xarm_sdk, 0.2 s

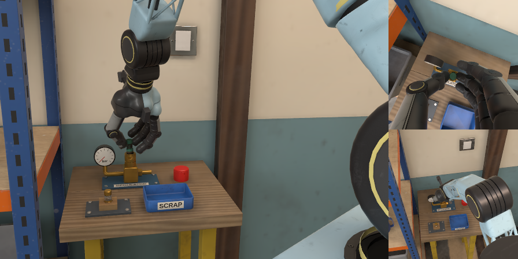R 793 -119 124, 48 -14 -87, -19 -98 6, 12, tips 0 -19 177, 30 16 178, 0 16 179, -30 17 178. Camera -7 376 398, 72 -65 -25, -66 -75 3
arm.set_servo_cartesian([793.1, -118.5, 123.7, 176.1, -29.6, -9.1])
arm.set_gripper_position(66)
arm.move_thumb(0.0, -19.4, 177.0)
arm.move_index(30.3, 16.5, 178.1)
arm.move_middle(0.0, 15.7, 178.9)
arm.move_ring(-30.3, 17.0, 178.2)

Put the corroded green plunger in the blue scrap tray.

arm.set_servo_cartesian([783.9, -118.7, 146.0, 176.5, -29.1, -10.5])
arm.set_gripper_position(0)
arm.move_thumb(0.0, -13.3, 175.1)
arm.move_index(30.3, 17.0, 178.2)
arm.move_middle(0.0, 1.9, 173.5)
arm.move_ring(-30.3, 16.9, 178.2)
